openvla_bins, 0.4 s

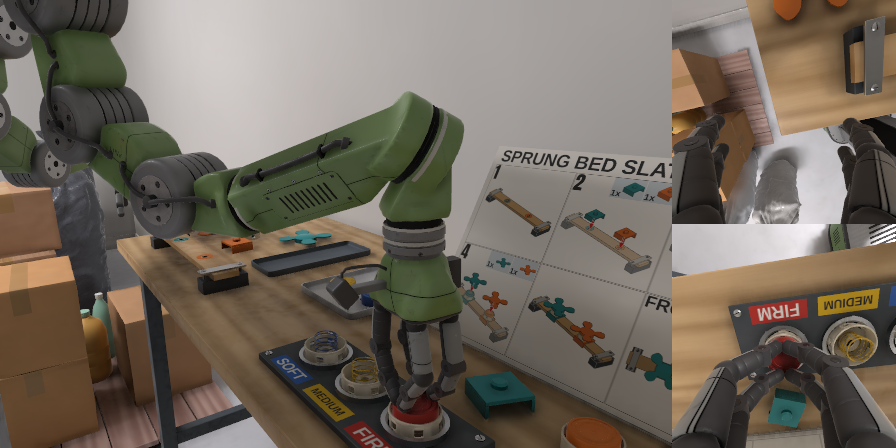R 82 171 532, 4 97 23, -44 -19 88, 0, tips 19 -8 146, 18 5 146, -18 8 146, -18 -8 146. L -540 -47 1352, 3 97 23, 31 21 -93, 126, tips 18 74 147, 18 -74 147, -18 -74 147, -18 74 147. Base. Camera 347, -3 -97 -24

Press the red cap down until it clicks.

127 133 130 128 128 128 0 128 133 125 128 118 123 128 119 123 128 137 123 127 128 128 128 128 128 255 128 128 128 128 128 128 128 128 128 128 128 128 128 128 128
